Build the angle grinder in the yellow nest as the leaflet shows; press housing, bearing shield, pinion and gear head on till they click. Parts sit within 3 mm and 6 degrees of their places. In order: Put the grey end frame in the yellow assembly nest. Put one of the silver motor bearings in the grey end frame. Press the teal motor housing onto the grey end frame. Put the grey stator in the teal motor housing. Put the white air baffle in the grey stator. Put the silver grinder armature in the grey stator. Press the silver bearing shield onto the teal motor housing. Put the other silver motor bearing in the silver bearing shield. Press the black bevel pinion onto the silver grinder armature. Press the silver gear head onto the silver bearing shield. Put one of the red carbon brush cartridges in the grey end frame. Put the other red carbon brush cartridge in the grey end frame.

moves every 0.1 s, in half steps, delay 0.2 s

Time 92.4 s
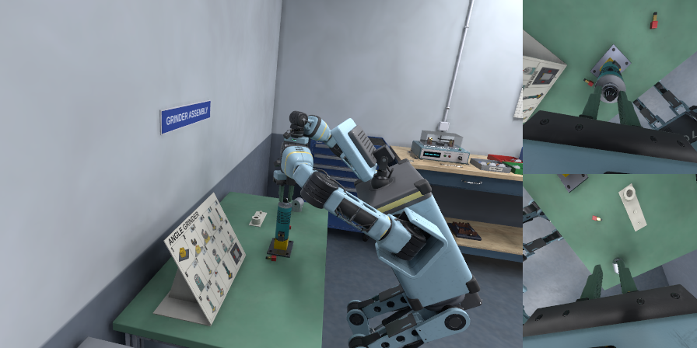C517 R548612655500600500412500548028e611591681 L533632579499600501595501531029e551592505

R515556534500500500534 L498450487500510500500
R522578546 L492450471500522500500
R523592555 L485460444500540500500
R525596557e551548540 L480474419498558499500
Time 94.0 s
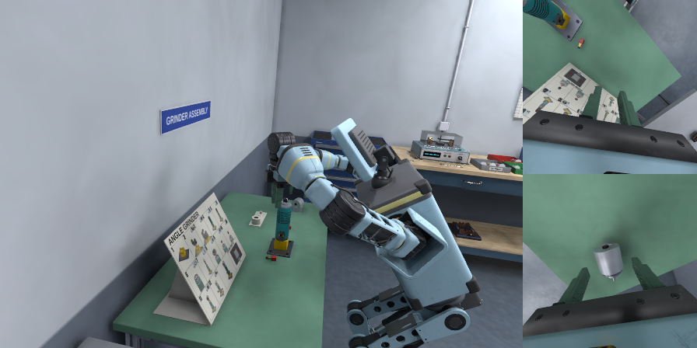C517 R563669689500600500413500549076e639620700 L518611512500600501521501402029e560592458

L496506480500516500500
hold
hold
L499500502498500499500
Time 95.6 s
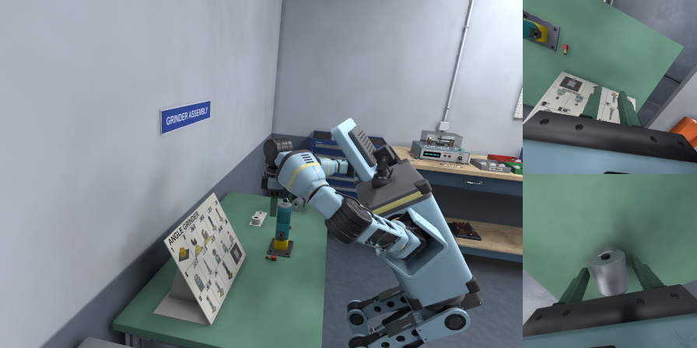C517 R564683688500600500412500548076e640624700 L515614502500600500496500400029e562594453

hold
hold
hold
hold
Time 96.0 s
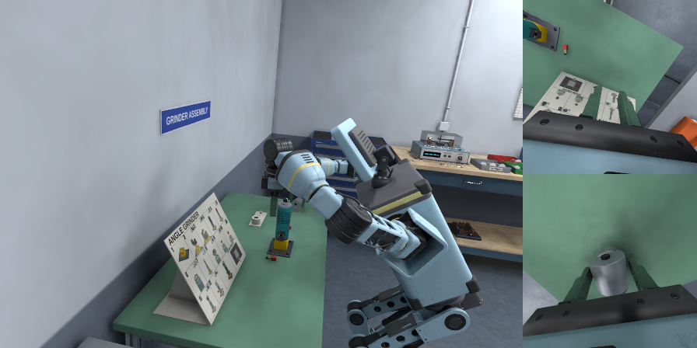C517 R564683688500600500412500548058e640624700 L515614502500600500496500400029e562594453

R500500500
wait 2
R500480500
R499460496500502500500
R493440475500508500500e489478495
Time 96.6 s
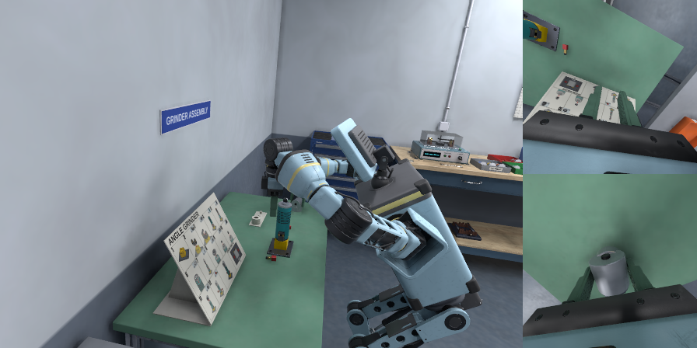C517 R564682688501600500412501548056e640624700 L515614503500600500496500400029e562594453

R486428450500516500500e477468493
R478424427502524501500
R475428409500532500500
R471430400500534500500
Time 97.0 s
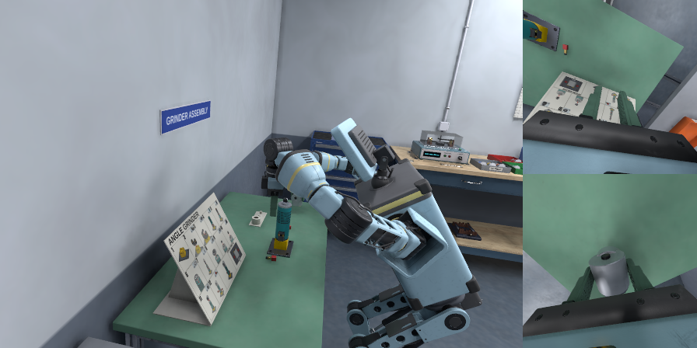C517 R561668679500600500418500558056e635619699 L515614503500600500496500400029e562594453

R472430398500534500500
R472428398500534500500e434454468
R472428398500536500500e438448463
R471430400500536500500e436444454
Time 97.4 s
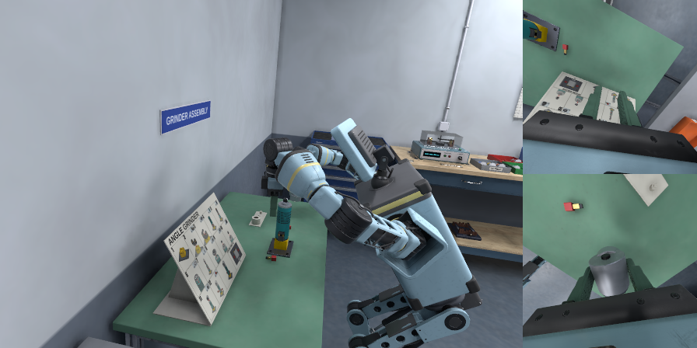C517 R556655660500600500433500574056e625613696 L515614503500600500496500400029e562594453

R471430400500534500500
R472430398500534500500
R474430398498534499500
R474430398498534501500
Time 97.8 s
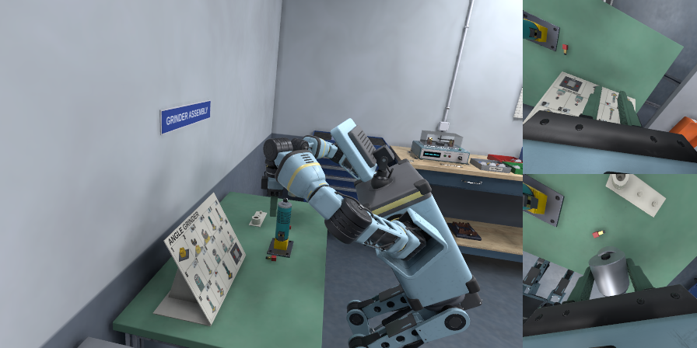C517 R550640638500600500455500589056e611601686 L515614503500600500496500400029e562594453

R474432398499534502500e452442421
R472434396500536500500e455442412
R471440393500536500500e457450406
R470454389500536500500e457460400
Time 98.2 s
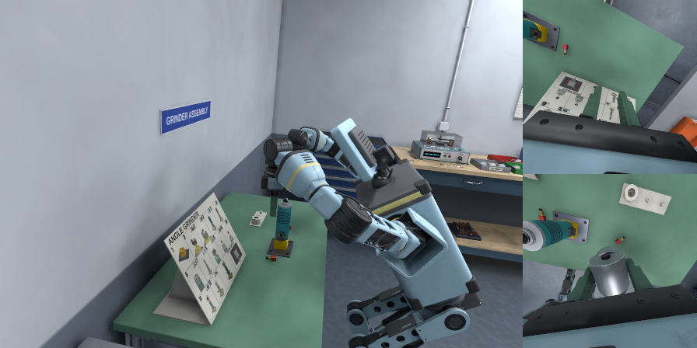C517 R543624614500600500483500599056e597587666 L515614503500600500496500400029e562594453

R469468387500536500500e461472399
R471490393500534500500e466482404
R473506407500528500500
R481510432499520502500
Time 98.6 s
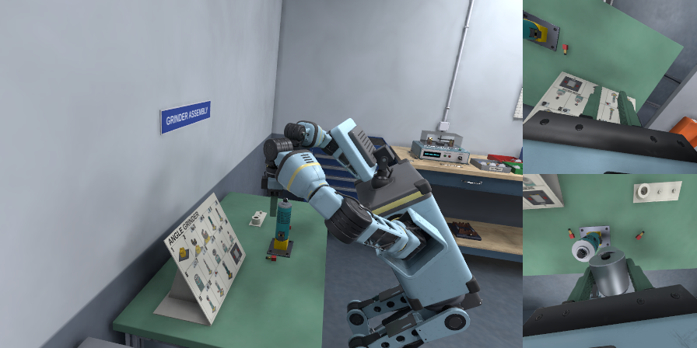C517 R536618590501600500510500600056e588581644 L515614502500600500496500400029e562594453

R488508457499512502500
R495502482500506500500
R499500496
hold
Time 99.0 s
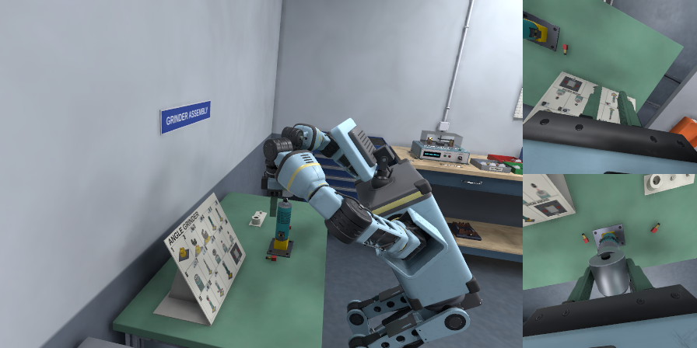C517 R533620579500600500520500598056e585581635 L515614502500600500496500400029e562594453

hold
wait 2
R500510500
R499522502498500501500
R498530501
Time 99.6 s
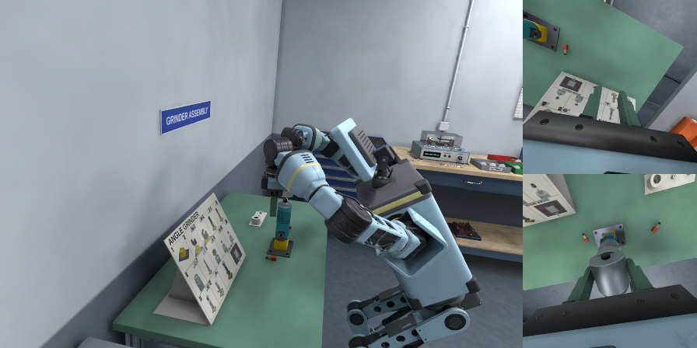C517 R533620579500600500520500598056e584581634 L515614502500600500496500400029e562594453

R500530500500500500500
R500528500
R500522500
R500520500
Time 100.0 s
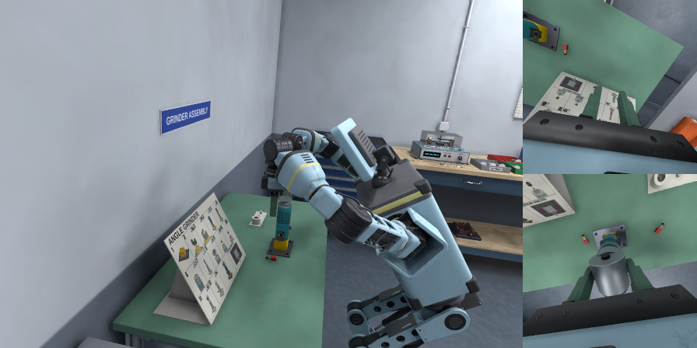C517 R533626579500600500520501598056e584583636 L515614503500600500496500400029e562594453

R500518500
hold
hold
hold
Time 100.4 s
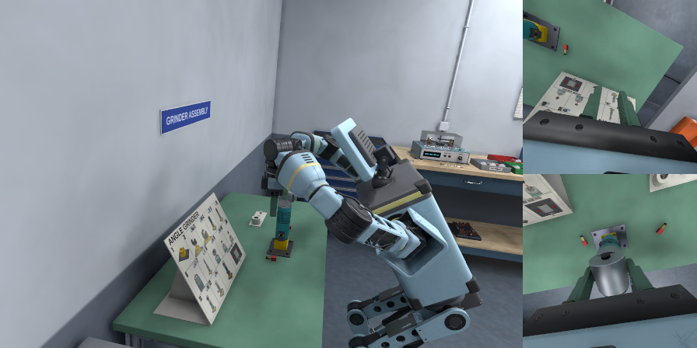C517 R533630579500600500521500598056e583585638 L515614503500600500496500400029e562594453

R500502500
R500500500500500500516
hold
hold
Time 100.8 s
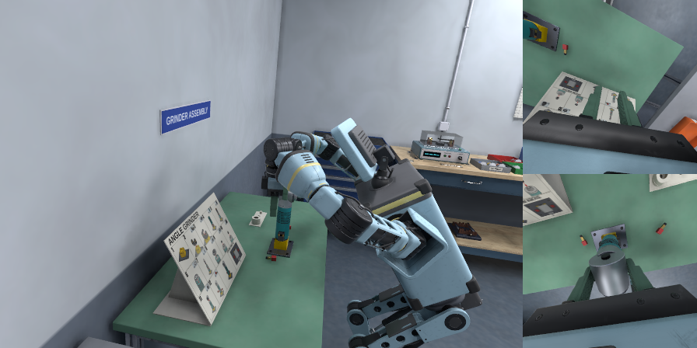C517 R533630579500600500521500598059e583585637 L515614502500600500496500400029e562594453

hold
R500496500 L499502502500500500506
R500480500 L503514511501500502500
R500462500 L505530524500500506500
R502440501500498500500 L507552540501500511500
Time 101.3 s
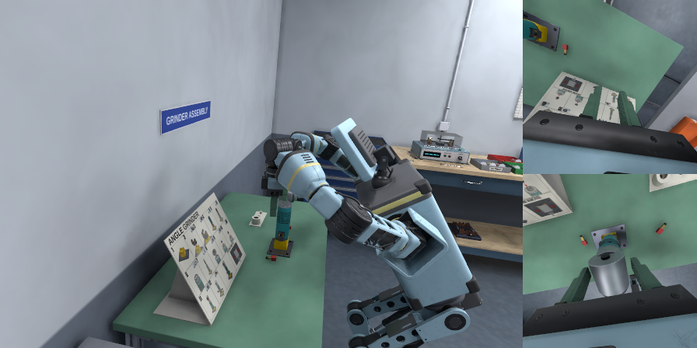C517 R533630579500600500521500598072e583585637 L515614503500600500496500400035e562594453

R502428507500494500500 L511572555500500513500
R506438523500480500500 L514586567500500513500
R508462542500464500500 L514590573502502515500e484520512
R510476564500444500500 L513592575502502515500e483518516
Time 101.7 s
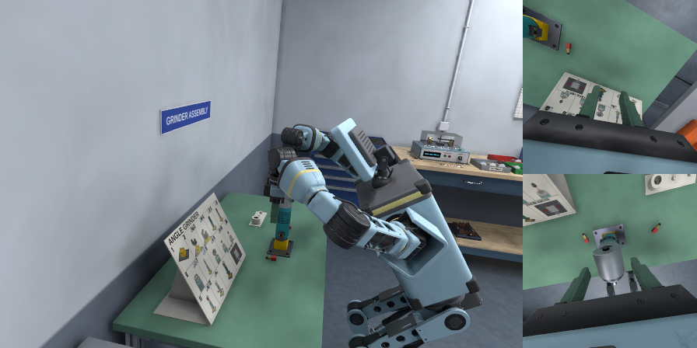C517 R533616580500600500517500599072e585580635 L517627513492600500496499400035e559599452

R514482579500428500500 L515592575502500515500e478520525
R518484589500418500500e523510569 L515594575502500515500
R518486595500416500500e525512570 L514594573502500515500
R518486595500414500500 L514592573501500517500
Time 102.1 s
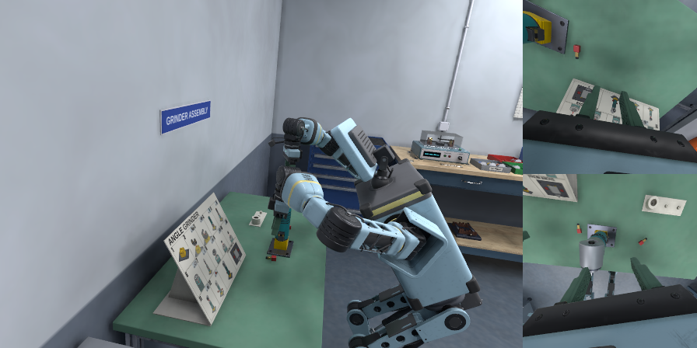C517 R536611592500600500480500598072e588581644 L519644527482598500496499400035e556602456

R517492592502414501500 L514590573501502517500
R517496592502414501500 L513584569502502515500
R518498593500414500500 L512574560502500513500
R518502595500414500500e534518556 L510556545502500509500
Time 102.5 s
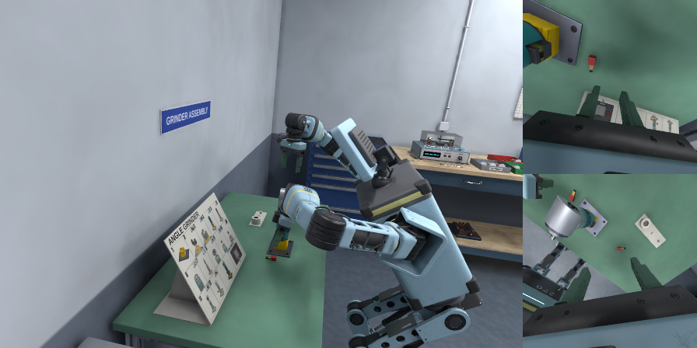C517 R540609615500600500420500561072e594586662 L523667544469595500496499400035e548610470

R518506595502414501500e543510552 L506536529501500504500
R518508593502414501500e546508549 L502516513501500502500
R518510589500416500500e543510544
R516510580500426500500e539508537
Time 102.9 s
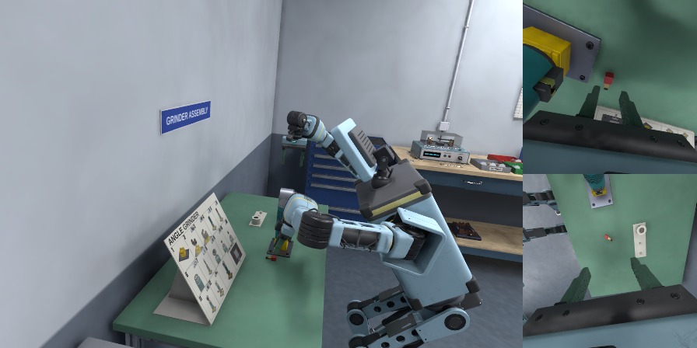C517 R544609635500600500400500501072e603590674 L524677553464593501496500400035e545614477

R513508569502438501500e531506528
R509506548502454501500e522504519
R506504531500470500500e514500510
R502502515500486500500e507500504
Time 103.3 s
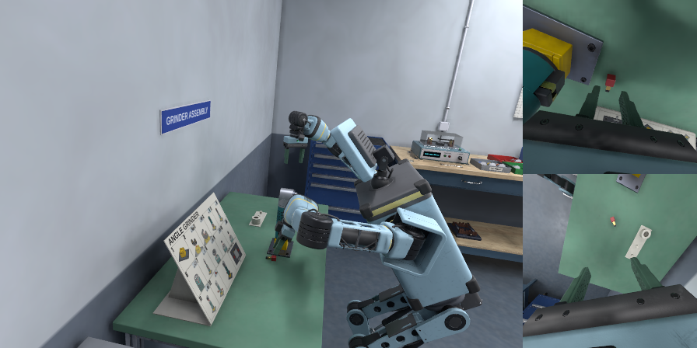C517 R546611650500600500410500456072e609591679 L524677553464593501496500400035e545614476

Re499504502
hold
hold
L499514502
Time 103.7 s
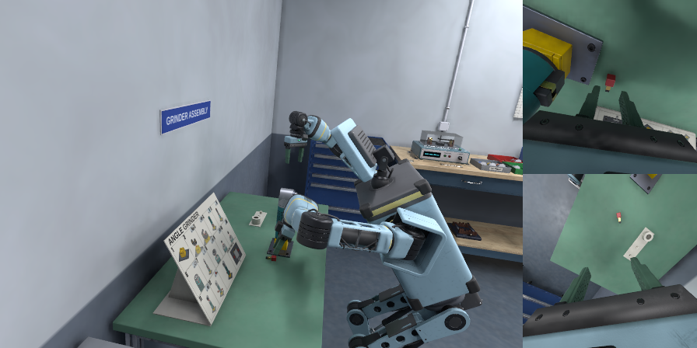C517 R547612654500600499417500443072e611592681 L524677553464593501496500400035e545614476

L498526501
L498536501
L498538501
L499532502
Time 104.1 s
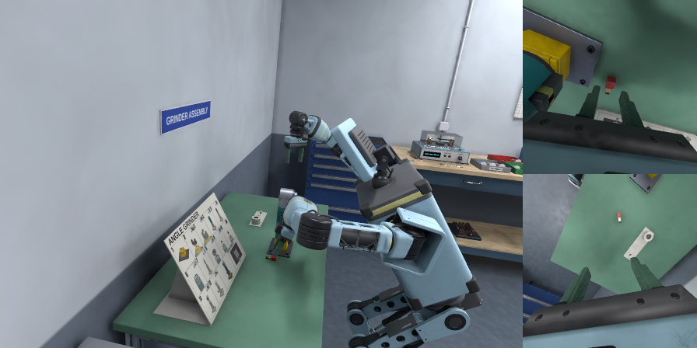C517 R547612654500600500417500444072e610592681 L524681553464593501496500400035e545617477

L500522500
L501512498
hold
L500500500
